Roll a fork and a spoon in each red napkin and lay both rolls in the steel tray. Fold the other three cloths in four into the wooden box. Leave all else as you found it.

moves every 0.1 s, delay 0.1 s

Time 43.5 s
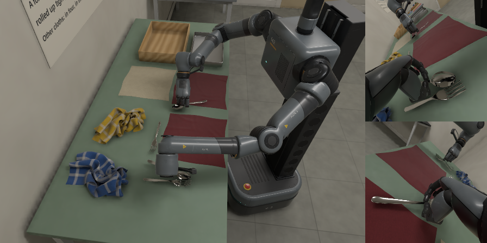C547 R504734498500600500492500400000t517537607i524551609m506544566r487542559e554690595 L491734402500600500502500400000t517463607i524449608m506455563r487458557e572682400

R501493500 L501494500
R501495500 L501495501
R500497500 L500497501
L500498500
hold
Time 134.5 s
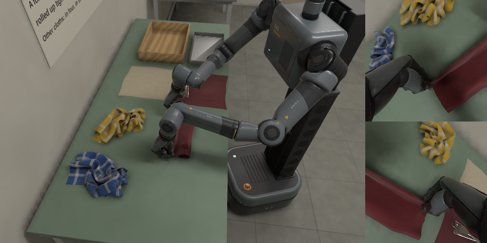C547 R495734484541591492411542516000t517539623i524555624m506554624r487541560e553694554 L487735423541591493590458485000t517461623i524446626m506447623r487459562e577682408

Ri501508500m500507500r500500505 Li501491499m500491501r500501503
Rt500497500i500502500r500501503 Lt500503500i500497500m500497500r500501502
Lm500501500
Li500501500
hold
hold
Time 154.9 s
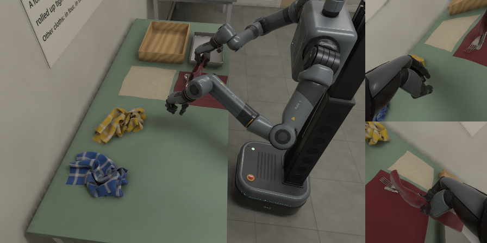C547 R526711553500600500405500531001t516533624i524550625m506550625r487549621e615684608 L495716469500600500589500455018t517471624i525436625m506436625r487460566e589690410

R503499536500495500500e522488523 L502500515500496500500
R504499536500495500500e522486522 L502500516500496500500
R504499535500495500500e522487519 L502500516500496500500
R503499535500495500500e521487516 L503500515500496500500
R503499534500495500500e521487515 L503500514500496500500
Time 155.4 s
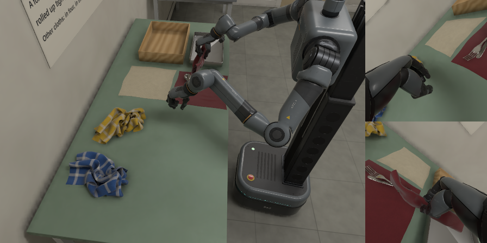C547 R527711573500600500402500521001t516533624i524550625m506550625r487549621e627677619 L496716478500600500593500462018t517471624i525436625m506436625r487460566e587692415

R503500534501496500500e520486514 L502500514500496500500
R503501533501497500500 L502501515500496500500
R503501531500497500500 L503501515500497500500
R504502530500497500500 L503502514500497500500
R504502531500498500500 L503502514500497500500
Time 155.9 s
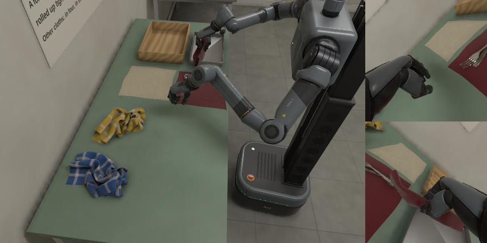C547 R529711590500600500401500514001t516533624i524550625m506550625r487549621e636670625 L498716486500600500595500469018t517471624i525436625m506436625r487460566e585694421

R504501531500498500500 L503501515500497500500
R503501531500497500500 L503501515500497500500
R503502530500497500500 L503501514500497500500
R503502530500498501500 L503501514501497500500
R504502530500498500500 L503501514500497500500
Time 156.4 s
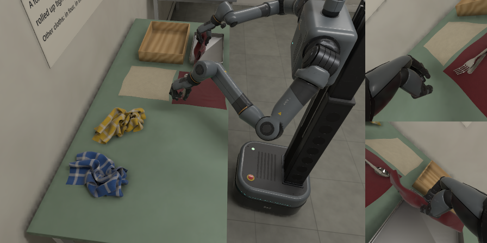C547 R530712606500600500400500510001t516533624i524550625m506550625r487549621e642665628 L499717493500600500597500474018t517471624i525436625m506436625r487460566e583695425

R504501530500497500500 L503502514500497500500
R503501530500497500500 L503502515500497500500
R503502531500498500500 L503501515500497500500
R503502531500498500500 L503501514500498500500
R503501529500497500500 L503502513500497500500
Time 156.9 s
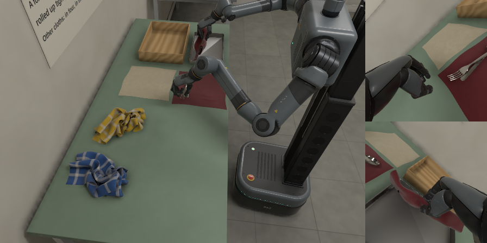C547 R532714624500600500400500505001t516533624i524550625m506550625r487549621e646659630 L500717502500600500598500480018t517471624i525436625m506436625r487460566e581697432

R503501523 L503501511
R502500517501499500500 L502500509500499500500
R501500509 L501500504500499500500
hold
hold
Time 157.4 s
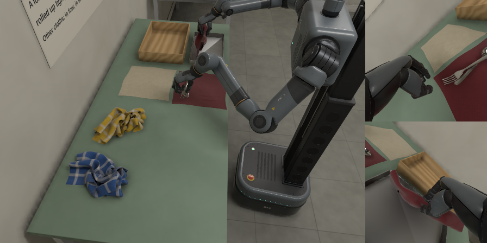C547 R533714633500600500400500502001t516533624i524550625m506550625r487549621e646658631 L501718506500600500599500483018t517471624i525436625m506436625r487460566e581698436

hold
L500500500
hold
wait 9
R502502498
R504506496e502497501
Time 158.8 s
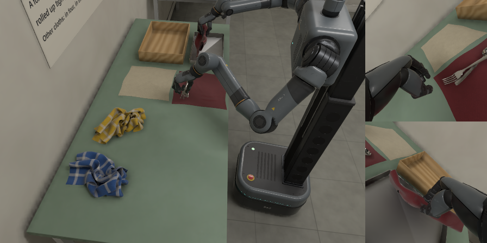C547 R533715633500600500400500502001t516533624i524550625m506550625r487549621e647658630 L501718506500600500599500483018t517471624i525436625m506436625r487460566e581698436

R505509493500501500500e505499500
R506511491
R507513490499502500500
R506513491
R504512493500501500500
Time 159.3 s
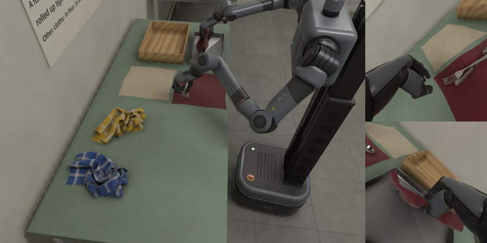C547 R536721629500600500400500504001t516533624i524550625m506550624r487549621e649659630 L501718506500600500599500483018t517471624i525436625m506436625r487460566e581697436

R501511495
R498511497
R496510499
R495509500
R495508500
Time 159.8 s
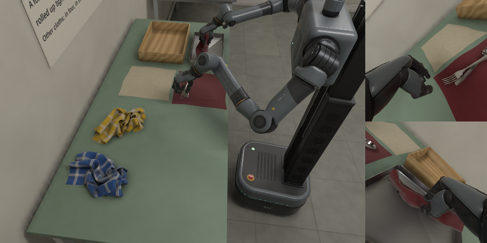C547 R535726627500600500400500505001t516533624i524550625m506550624r487549621e648663629 L501718506500600500599500483018t517471624i525436625m506436625r487460566e581697436

R494506501
R493505501
R493505501
R493504500
R493504500
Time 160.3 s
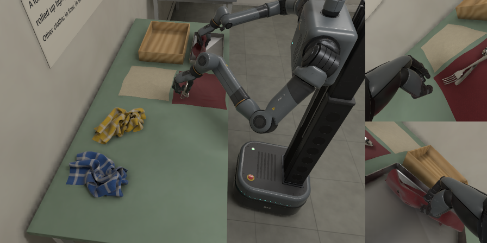C547 R531730628500600500400500505001t516533624i524550625m506550624r487549621e644667627 L501718506500600500599500483018t517471624i525436625m506436625r487460566e581697436

R492504501
R492503502
R492503501
R492503501
R492502500
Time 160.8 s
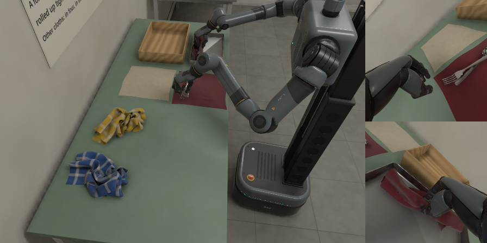C547 R527732628500600500400500505001t516533624i524550625m506550624r487549621e640669626 L501718506500600500599500483018t517471624i525436625m506436625r487460566e581697436

R492502500
R492501501
R494502501
R495501500
hold
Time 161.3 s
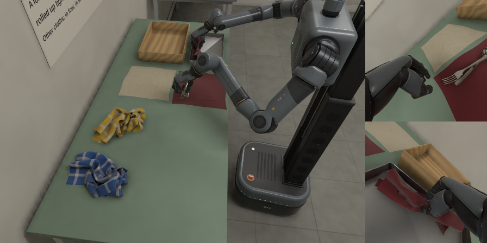C547 R523734629500600500400500505001t516533624i524550625m506550624r487549621e636671625 L501718506500600500599500483018t517471624i525436625m506436625r487460566e581697436

hold
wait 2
R501500501500500504500
R503501501501500508500
R505501500501501513500
R506501500501501516500
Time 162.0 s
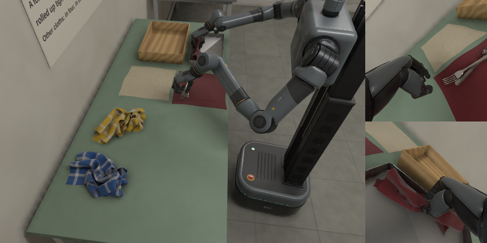C547 R523734629492600501400492505001t516533624i524550625m506550625r487549621e641673624 L501718506500600500599500483018t517471624i525436625m506436625r487460566e581697436

R507502499501500517500
R507502499501500518500
R508503499501500518500
R508503499501500518500
R508503500501500518500
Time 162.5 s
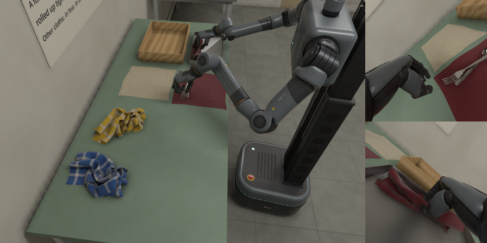C547 R526735628461592502408461505001t516533624i524550625m506550624r487549621e655684617 L501718506500600500599500483018t517471624i525436625m506436625r487460566e581697436

R508504500501500517500
R507504500501500514500
R505504500501500510500
R503504500500500505500
hold
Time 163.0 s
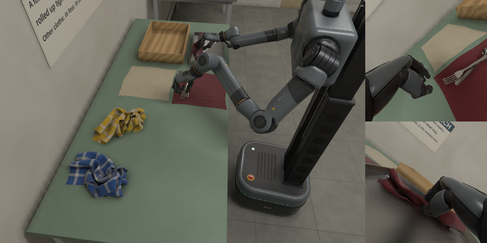C547 R529735628438579503421438503000t516534624i524550625m506551625r487549621e661693608 L501718506500600500599500483018t517471624i525436625m506436625r487460566e581697436

hold
hold
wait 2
R500503500500501497500t501506498i500496498m500500499r500501500
R500502500500501495500t501497500i501511502m500511501r499508500
R500500500499500495500t501486500i502522501m500518501r498526502
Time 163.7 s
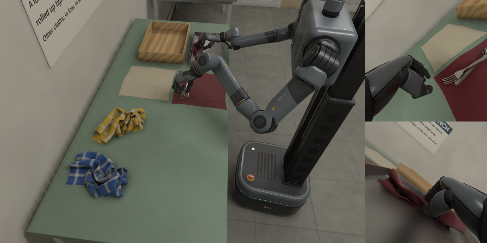C547 R529735628439579503421439504000t516534624i524551625m506551625r487550622e661693607 L501718506500600500599500483018t517471624i525436625m506436625r487460566e581697436

R499499500499500495500t501481500i502525500m500521500r497528501
R499499500500500495500t500480500i502518498m500513499r498518499
R500500500500500495500t499482500m500510499
R500501500500500495500t499483500
R500501500499500495500t499485500m500503500r500500499
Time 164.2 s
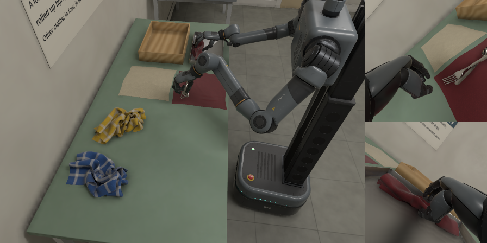C547 R529733628446584503416446504039t517520622i526577625m506576624r485578621e660689612 L502718506500600500599500483018t517471624i525436625m506436625r487460566e581697436

R500501500499500495500t499487500
R500501500500500495500t499489500
R500500500500500495500t499490501
R500500500500500495500t500492501
R500499500499500496500t500495501
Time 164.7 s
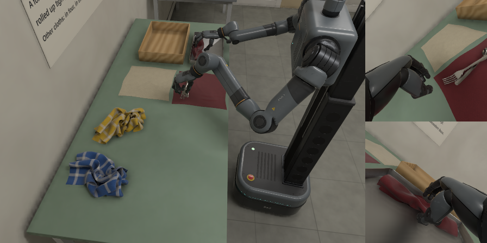C547 R529732628454589503412454504050t517510623i526577625m506577624r485578621e659685616 L501718506500600500599500483018t517471624i525436625m506436625r487460566e581697436

R500499500499500496500t500498501
Rt500500501
Rt500502500
Rt500505500
Rt500506499
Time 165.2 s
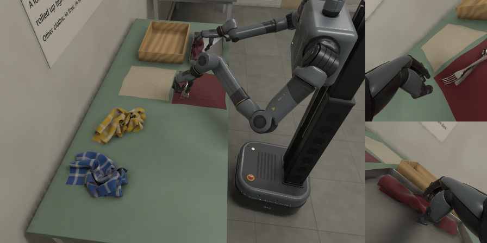C547 R529732628458591502409458505051t517510624i526577625m506577624r485578621e658683617 L501718506500600500599500483018t517471624i525436625m506436625r487460566e581697436

R499500500t500505499 L500500499
Rt500503500
R500498500500500499500
R500495500500500497500t500501500
R500492499500500495500
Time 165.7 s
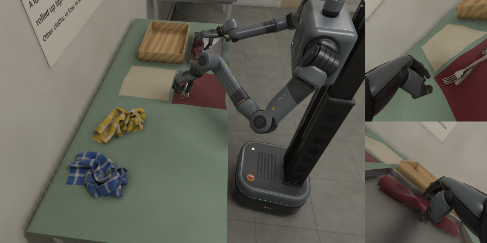C547 R529732628459591502409459505045t517515624i526577625m506577624r485578621e657681618 L501718506500600500599500483018t517471624i525436625m506436625r487460566e581697435

R501489499500500494500
R502487500499500493500 L500500501
R501486500499500492500
R500486499499500490500
R499484496499500488500
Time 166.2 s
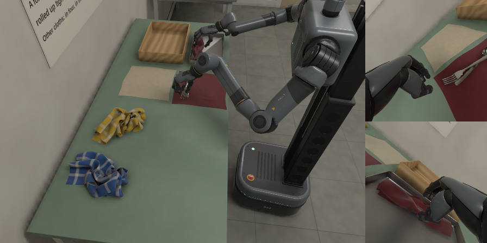C547 R530726628469595502405469505045t517516623i526577625m506577624r485578621e655674624 L501718506500600500599500483018t517471624i525436625m506436625r487460566e581697436

R498482494499501487500
R496481492499502485500
R496483492499502486500e478481508
R497486493499501489500e482486505
R499491496500500492500
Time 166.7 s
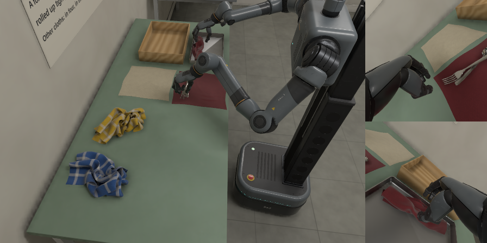C547 R529718625493600500401493508045t517516623i526577625m506577624r485578621e646662629 L501718506500600500599500483018t517471624i525436625m506436625r487460566e581698436

hold
hold
hold
hold
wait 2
R499499499
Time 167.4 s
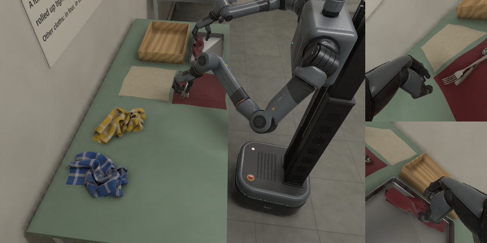C547 R529716624500600500400500508045t517516623i526577625m506577624r485578621e643660630 L501718506500600500599500483018t517471624i525436625m506436625r487460566e581698436

hold
hold
hold
R500504501r500499500 L498502500500499500500t500506500i501495500m500494500
R500509502500501500500 L495505502t500507500i501493500m500493500
R499515503 L492508504500497500500
